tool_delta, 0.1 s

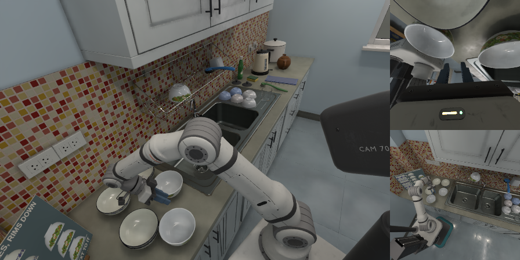R -173 680 468, 66 75 6, -35 24 90, 28. Base. Camera 1630, -5 59 80, 100 8 0

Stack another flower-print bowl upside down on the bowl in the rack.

R505499510 B500500500
